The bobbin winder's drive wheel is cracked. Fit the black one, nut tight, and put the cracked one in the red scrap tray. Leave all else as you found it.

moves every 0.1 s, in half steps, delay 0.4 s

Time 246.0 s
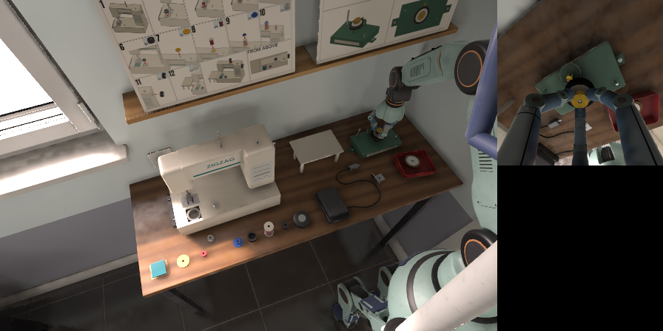C557 R610725429500600500557500418021t500481646i516509646m484510646e610601367

R500500500500412500500
R500500500500392500500
R500500500500388500500t500499500
R500500500500390500500t500499500i501501500m499500500
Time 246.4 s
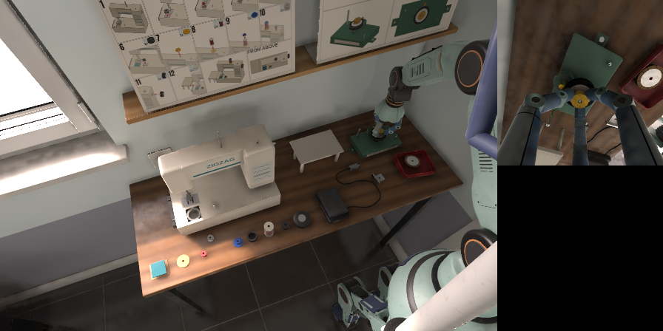C557 R610725429500600500527500404024t500480646i517510646m482510646e610601367

R500500500500390500500
R500500500500388500500t500499500i501501500m498500500
R500500500500386500500t500499500
R500500500500388500500
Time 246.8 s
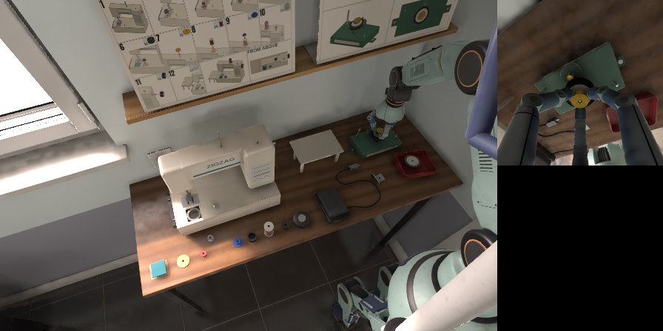C557 R610725429500600500587500451027t500478646i519510646m481511646e610601367

R500500500500390500500i501501501
R500500500500388500500
R500500500500388500500
R500500500500390500500
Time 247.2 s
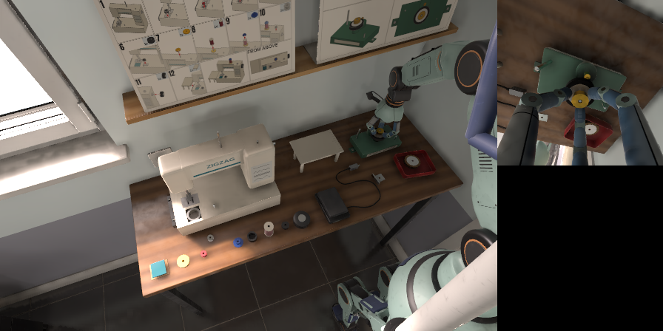C557 R609725429500600500595500532030t500477646i520511646m480511646e610601367

R500500500500388500500
R500500500500388500500
R500500500500388500500
R500500500500388500500
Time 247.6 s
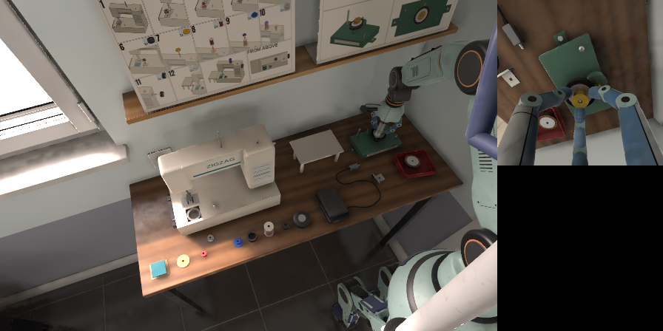C557 R609725429500600500540500592031t500477646i521512647m479511646e610601367

R500500500500390500500
R500500500500390500500
R500500500500388500500
R500500500500388500500
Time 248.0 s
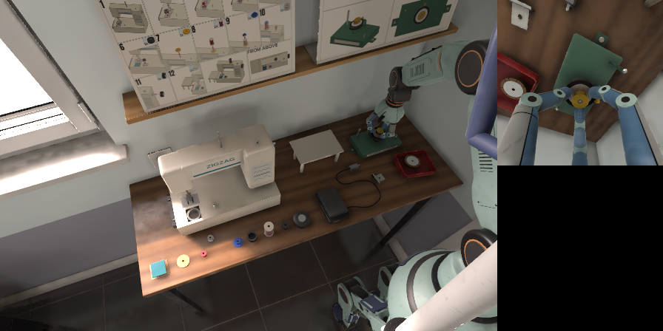C557 R609725429500600500458500591031t500477646i521512647m479511646e610601367

R500500500501388498500
R500500500501388498500
R500500500500396500500t500504501i495497500m504498501
R500500500500434500500
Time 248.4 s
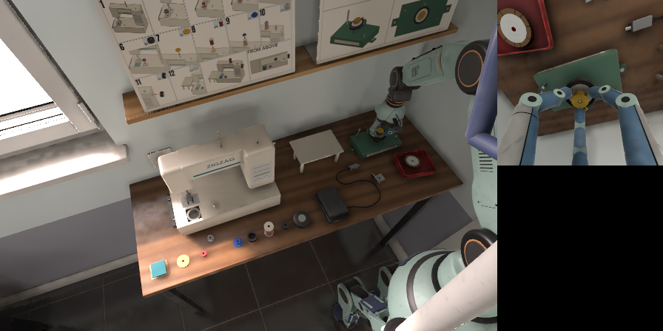C557 R609725429499600500405499531031t500477646i521512647m479511646e610601367

R500500500500476500500t500504500i495497499m504498500
Rt500505500i498499500m505497500
Rt500504499i495497498m505498498
Rt500506497i491495496m508496496
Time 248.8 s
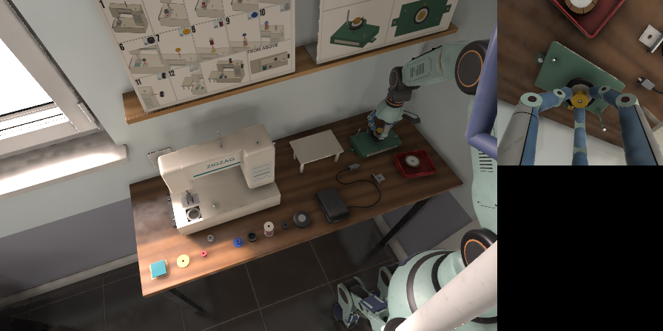C557 R610725429500600500410500456028t500478647i519511647m481511647e610601367

Ri491494495
R500500500500508500500
R500500500500546500500i492495496
R500500500500588500500i492496496
R500498500500608500500
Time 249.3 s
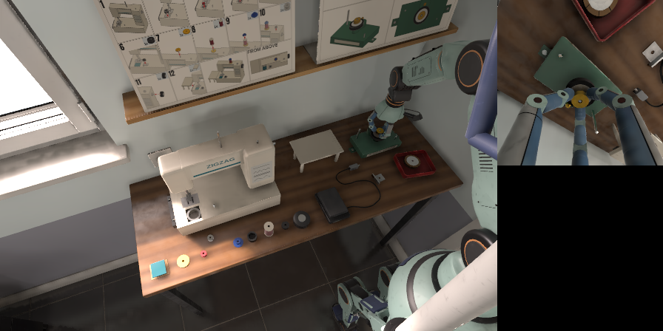C557 R610725429500600500413500451022t500481647i517510647m484509647e610601367

R500498500500612500500t500507497i490496495m508494496
R500500500500612500500t500508497i488495495m509493495
R500500500500610500500
R500498500500610500500
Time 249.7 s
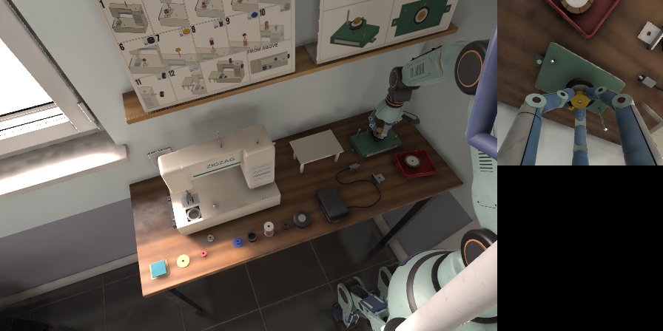C557 R609725429500600500400500493021t500481646i517509647m484510646e610601367

R502498501500612500500
R502500501499612502500i489494494
R501500498499612502500
R501498498500612500500
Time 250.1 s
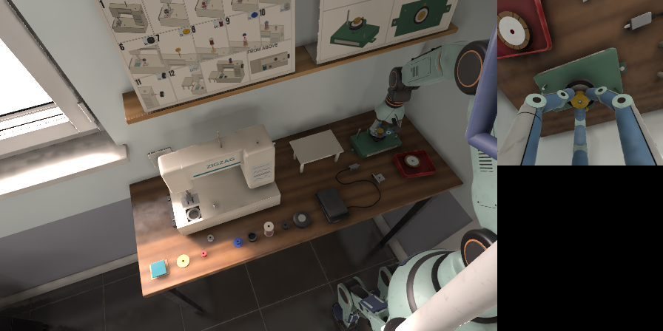C557 R609725429500600500428500569021t500482646i516509647m484509646e610601367

R501498498500612500500
R501500498500612500500
R500500500500610500500
R500498500500612500500
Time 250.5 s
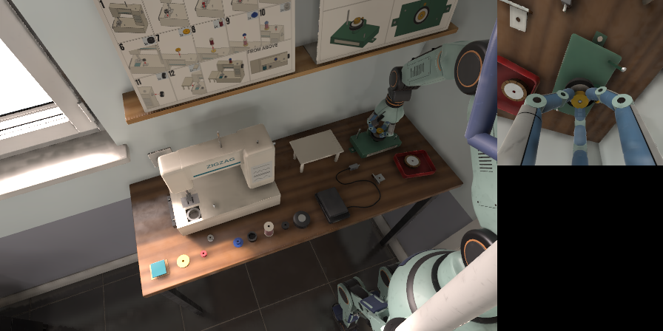C557 R609725429500600500503500600021t500482646i517509646m484509646e610601367

R501498498500612500500
R501500498500612500500
R501500498500612500500t500508496i488495494m509493495
R500498500500610500500
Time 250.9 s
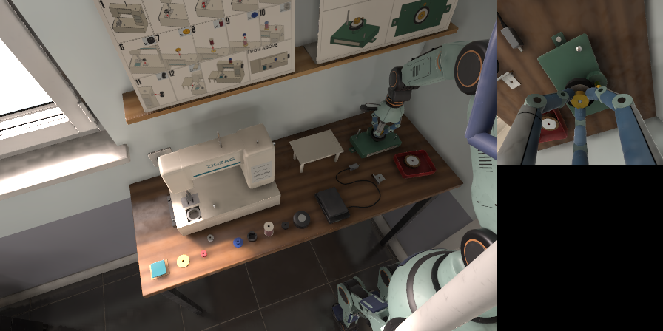C557 R609726429500600500576500565021t500482646i517509646m484509646e610601367

R500498500500610500500
R500498500500610500500
R500498500500612500500
R500498500500612500500
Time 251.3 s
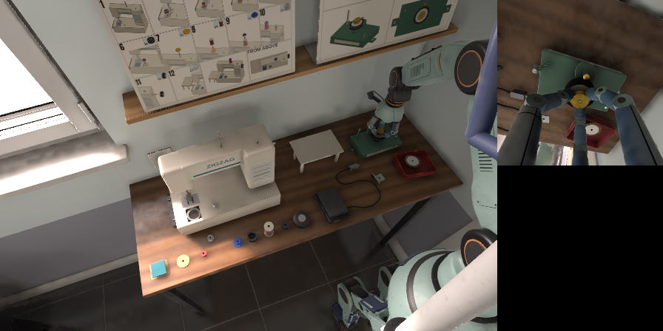C557 R610726429500600500599500487021t500481646i517509646m484509646e610601367

R500498500500604500500t500506497i491496496m507495496
R498498499500566500500t500502499i497499499m502498499
R498498499500518500500t500499500i501500500m499500500
R500498500500458500500t500497500i503501500m497501500
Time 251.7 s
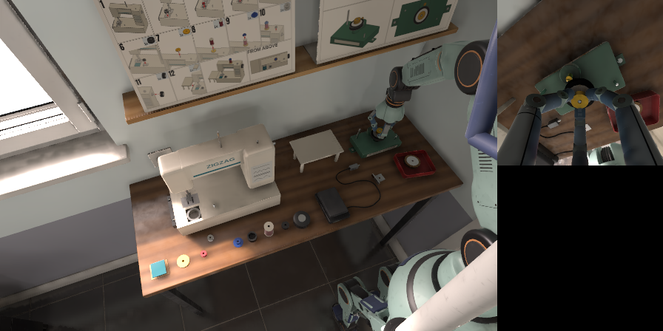C557 R610726429500600500557500418021t500482646i516509646m484509646e610601367

R500500500500412500500t500496500i503502500m497502500
R500500500500394500500
R500500500500390500500
R500500500500388500500m499501500
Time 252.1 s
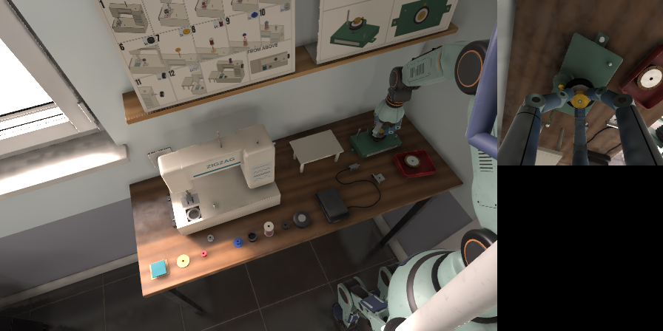C557 R610725429500600500527500404024t500480646i518510647m483510647e610601367

R500500500500388500500
R500500500500388500500
R500500500500390500500
R500500500500388500500m499500500
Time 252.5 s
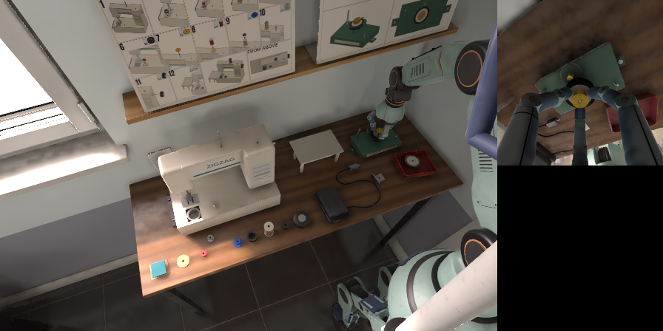C557 R609725429500600500587500451030t500477646i520511647m480511646e610601367

R501500498500390500500
R501500498500390500500
R500500500500390500500
R500500500500388500500
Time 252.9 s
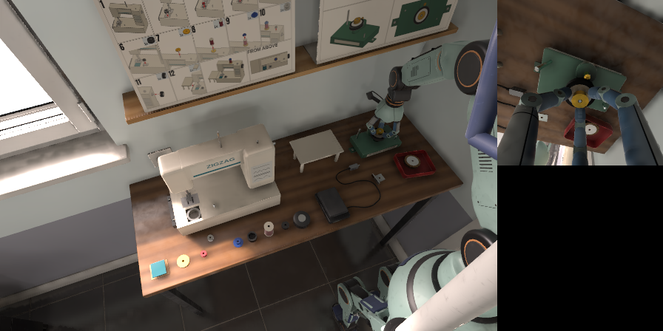C557 R609725429500600500595500532031t500477646i520512647m480512646e610601367

R500500500500390500500
R500500500500390500500
R500500500500388500500
R500500500500388500500
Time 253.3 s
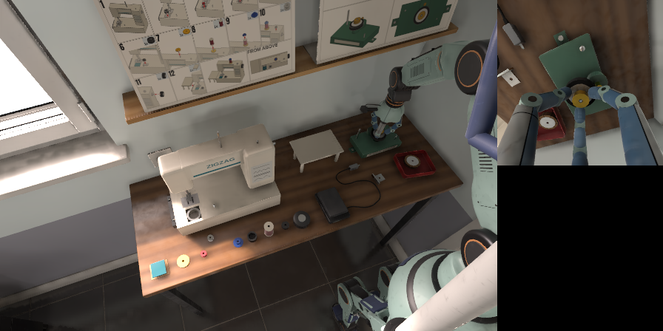C557 R609725429500600500540500592031t500477646i520512647m479512647e610601367

R500500500500388500500
R499500502500390500500
R499500502500390500500
R500500500500388500500
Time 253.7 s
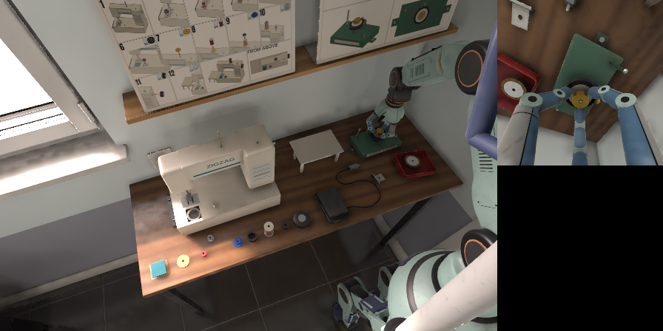C557 R610725429500600500458500591031t500477646i520512647m479512647e610601367

R501500498500390500500
R500500500501388498500
R500500500501388498500
R500500500500388500500
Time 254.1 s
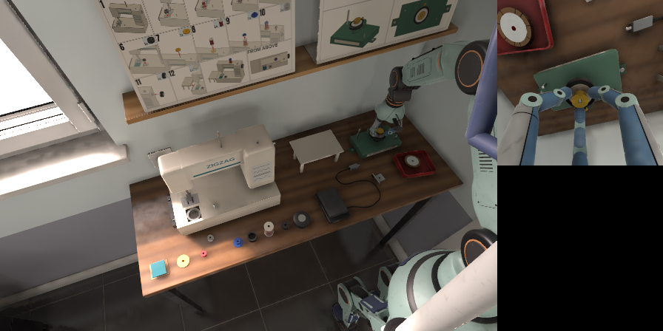C557 R609725429500600500405500531031t500477646i520512647m479512647e610601367

R500500500500398500500t500504500i495498500m504498500
R500502500500434500500
Rt500504500i495497500m504498500
R500500500500496500500t500504500i496497500m504498500
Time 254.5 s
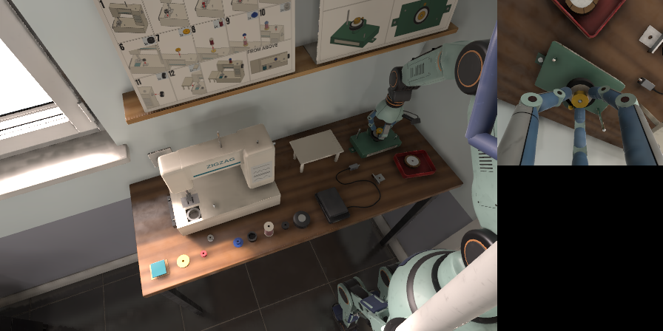C557 R609725429500600500413500450031t500477646i520512647m479512647e610601367

Rt500501500i498498499m501499500
Rt500504498i494496496m505497497
Rt500507497i490494494m510495495
R500500500500508500500t500508496i488493494m511494494
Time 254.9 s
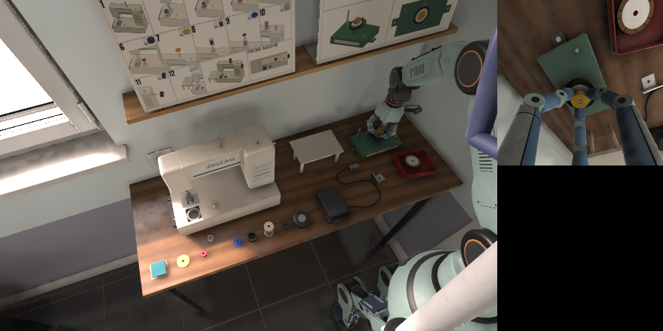C557 R609726429500600500439500420024t500480647i517510647m482510647e610601367

R500500500500546500500t500505498i493495497m507496497
R500498500500588500500
R500498500500608500500t500505498i492495496
R500500500500612500500t500506497i490495495m508494496
R500500500500610500500t500507496i489494494m509493495
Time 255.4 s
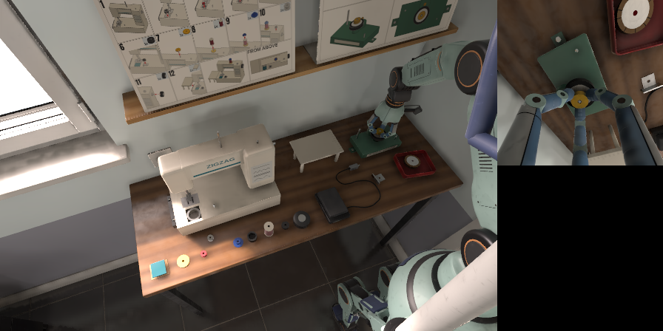C557 R609726429500600500435500424021t500481646i515509646m484510646e610601367

R502500501500612500500t500508496
R502498501500612500500
R502498501500612500500t500507497
R501498498500610500500
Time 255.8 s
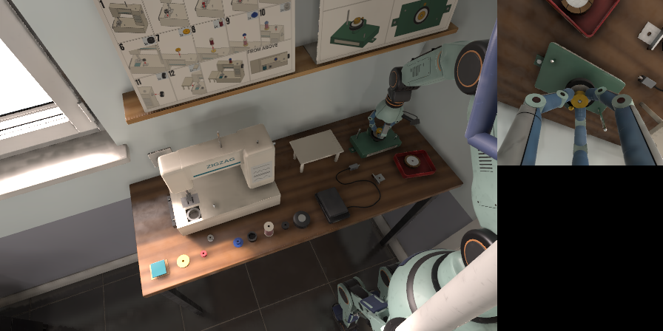C557 R609726429500600500400500494021t500481646i516509646m484510646e610601367

R501498498500612500500
R501498498500610500500
R501498498500610500500
R501498498499612502500
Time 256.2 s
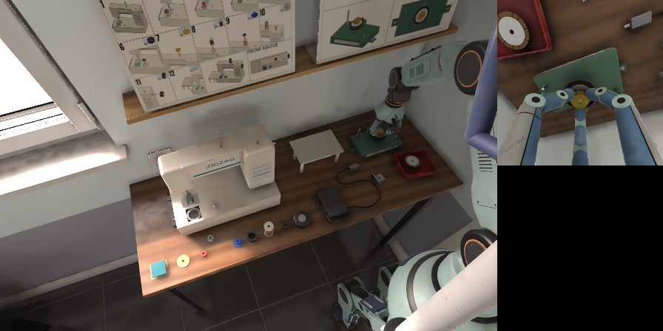C557 R609726429500600500428500570021t500481646i516509646m484510646e610601367

R501498498499612502500
R501498498500610500500
R501498498500610500500
R501498498500612500500
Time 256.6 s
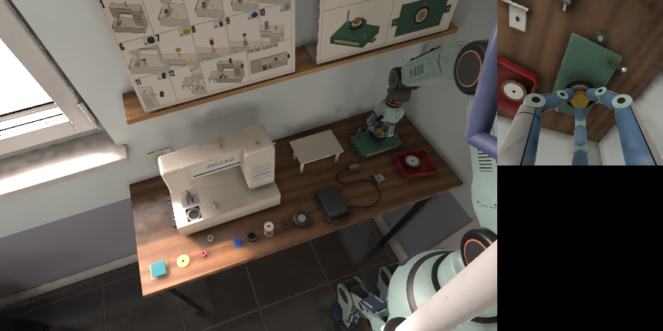C557 R609726429500600500503500600021t500481646i515509646m484510646e610601367

R501498498500612500500i489494495m508492495
R499498497500610500500
R498498499500610500500
R500498500500610500500
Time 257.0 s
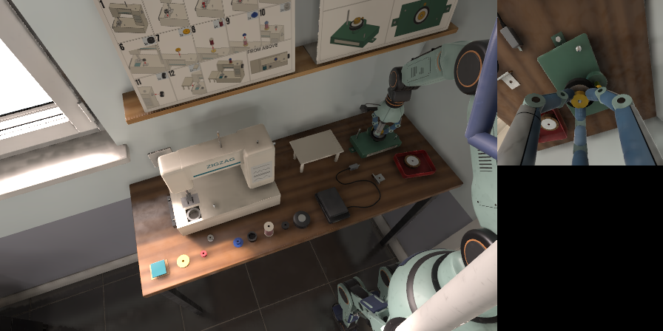C557 R610726429500600500576500565021t500481646i516509646m484510646e610601367

R500498500500612500500
R498498499500614500500
R498498499500612500500
R500498500500612500500
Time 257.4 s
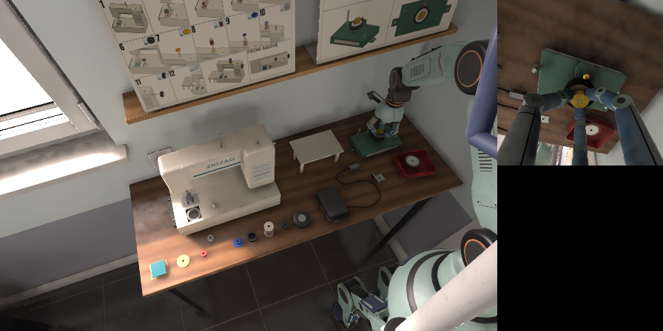C557 R610726429500600500599500488021t500481646i516509646m484509646e610601367

R500498500500604500500t500506498i492496496m506494497
R500498500500564500500t500502499i497499499m502498499
R500498500500516500500t500499500i501501500m499501500
R500498500500458500500t500497500i503502500m498502500
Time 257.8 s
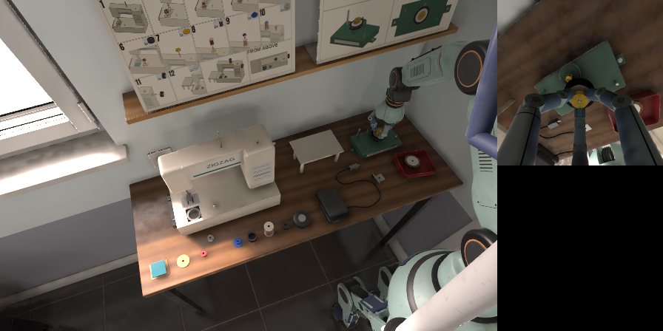C557 R610726429500600500557500418021t500481646i515509646m484509646e610601367

R500500500500412500500t500497500m498501500
R500500500500394500500
R498500499500390500500i503501500
R500500500500390500500m499501500
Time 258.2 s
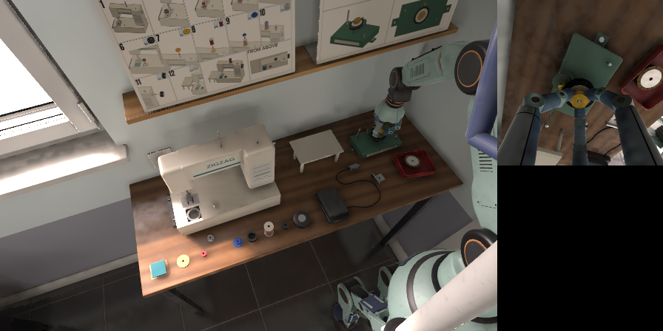C557 R610726429500600500527500404024t500480646i516510647m482510646e610601367

R500500500500388500500m498501500
R500500500500386500500t500499500
R500500500500388500500m499501500
R500500500500388500500
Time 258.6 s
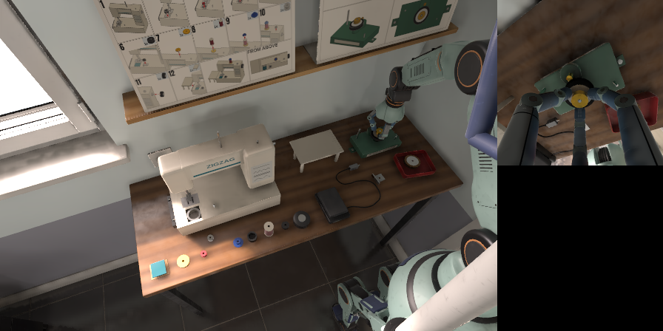C557 R609725429500600500587500451028t500477646i519512646m481510646e610601367

R500500500500388500500
R500500500500388500500
R500500500500388500500
R500500500500390500500
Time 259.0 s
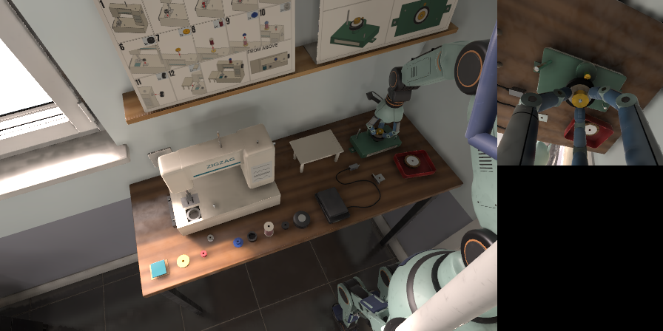C557 R609725429500600500595500532031t500476646i520512647m479512646e610601367

R500500500500390500500
R500500500500388500500
R500500500500388500500
R500500500500390500500
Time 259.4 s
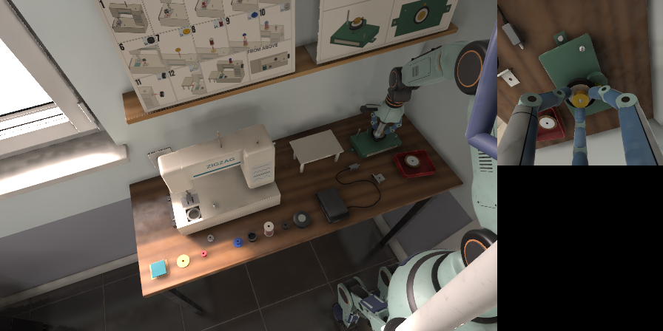C557 R609725429500600500540500592031t500476646i520512647m479512646e610601367

R500500500500390500500
R500500500500390500500
R500500500500388500500
R500500500501388498500
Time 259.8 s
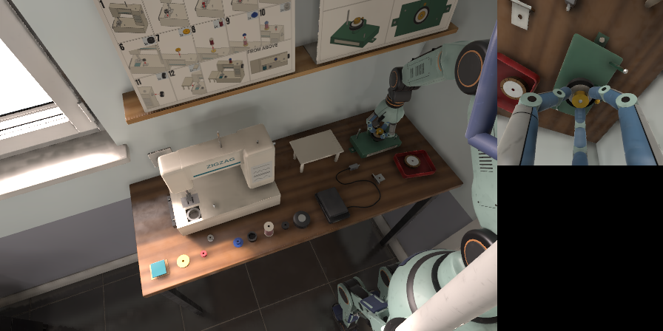C557 R609725429500600500459500591031t500476646i520512647m479512646e610601367

R500500500501388498500
R500500500500388500500
R500500500500396500500t500504500i496497500m504498500
R500500500500434500500
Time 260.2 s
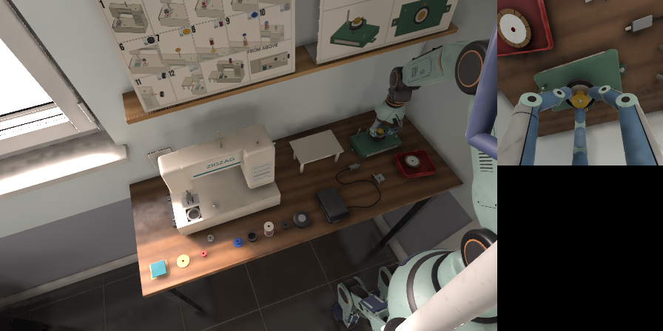C557 R610725429500600500405499532031t500476646i520512647m479512646e610601367

Rt500504500i496497500m504498500
Rt500504500i495498500m504497500
R500500500500500500500t500501500i498499500m501499500
Rt500503498i495497497m505497497
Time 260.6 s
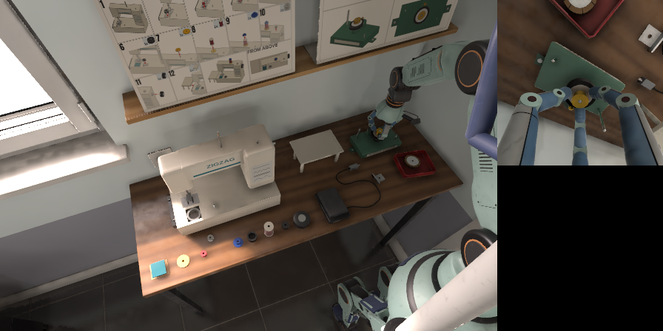C557 R610726429500600500410500456028t500478646i519511647m481511647e610601367

Rt500506497i491495495m509495495
R500502500500508500500t500510495i487493492m513492492
R500500500500544500500t500514493i482490489m518490489
R500500500500584500500t500514493i481490489m519489489
R500500500500604500500
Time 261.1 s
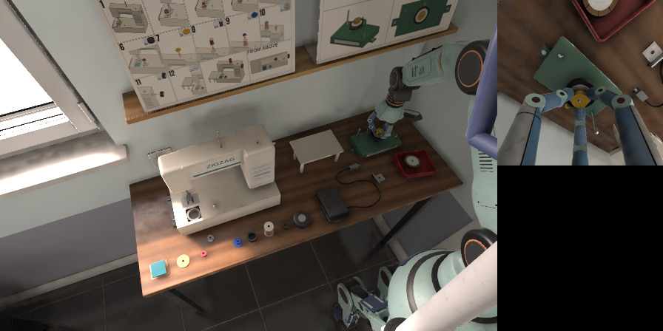C557 R610725429500600500413500451022t500480646i516509647m483510646e610601367

R500498500500606500500
R500498500500606500500
R502498501500606500500i481492489m518488489
R502498501500606500500
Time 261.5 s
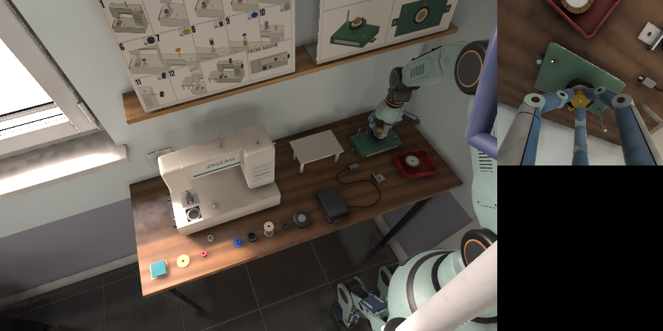C557 R609726429500600500400500492020t500482645i516507646m485510645e610601367

R500500500500608500500
R500500500500606500500
R502498501500608500500
R503498499500608500500
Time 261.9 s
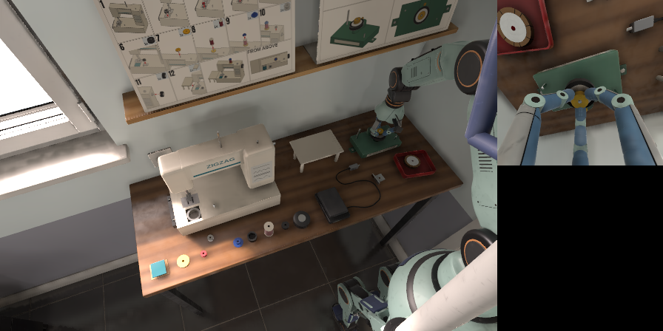C557 R609726429500600500425500566020t500482645i516507646m485510645e610601367

R503500499500608500500
R501498498499608502500
R501498498500606500500i480493489m517487489
R501500498500608500500
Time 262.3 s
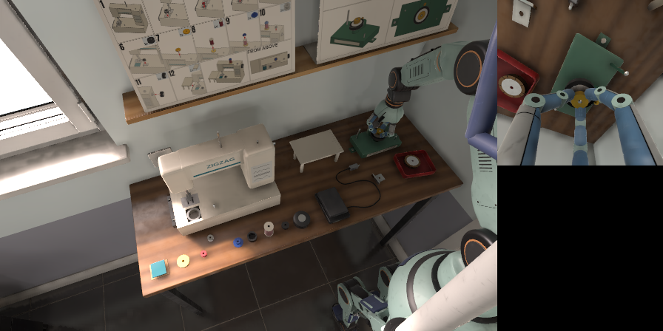C557 R609726429500600500495500600020t500482645i516507646m485510645e610601367

R501498498500606500500
R501498498500604500500
R501500498500598500500
R501498498500590500500
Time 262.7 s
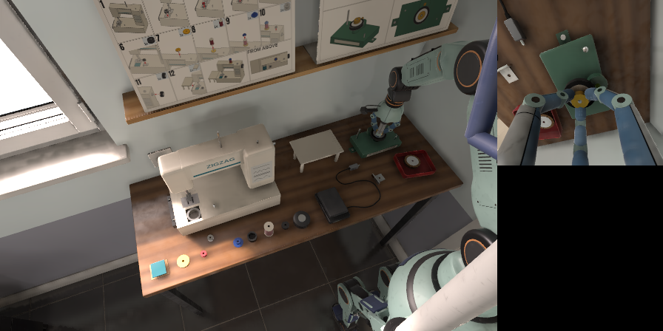C557 R609726429500600500568500573020t500482645i516508646m485509645e610602368

R501498498500582500500i478495489m516486490
R500498500500574500500i476498489m514484490
R500498500500566500500i476500489m512482490
R500498500500560500500t500514494i475500489m511480490
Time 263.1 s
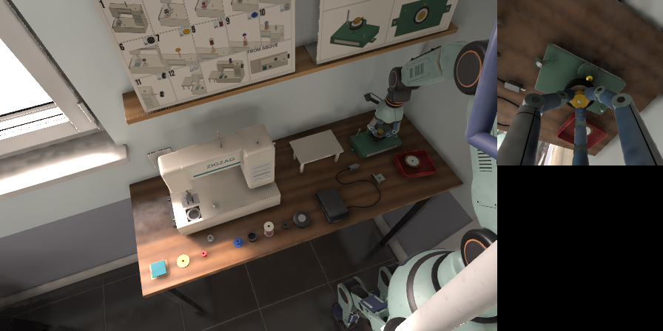C557 R610726429500600500600500507020t500482645i517505646m486511645e610602368

R500498500500550500500m509479490
R500498500500540500500
R500500500500532500500t500515493m508477490
R496500498500524500500i480499490m508476489
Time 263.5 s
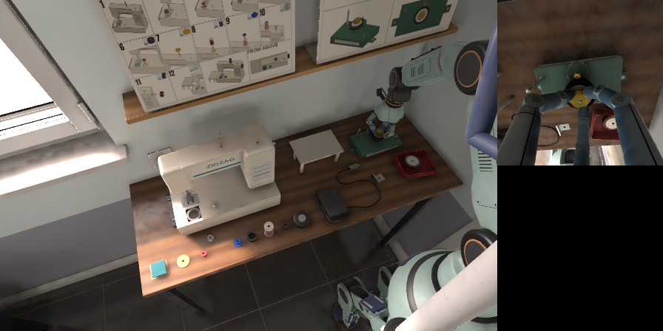C557 R610726429500600500589500455020t500481645i517506646m489513645e610602368

R495498497500514500500i481501491m508474489
hold
hold
Rt501516492i481502491
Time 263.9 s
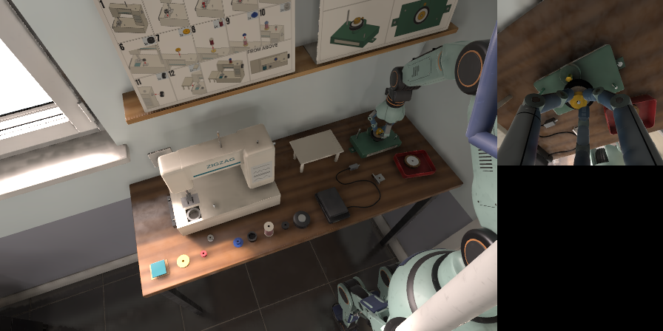C557 R610726430500600500574500433018t500481646i513505645m489514645e610602368

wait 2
Rt500508496i491499496m505486495
Rt500499500i500499500m501500500
R495498497t500498500i502501500m498501500
R495494497t500496500i502503500m495501500
R497478496504500500500t500493500i506506500m491501500
R499460493513498500500t500498500i502504500m495499501
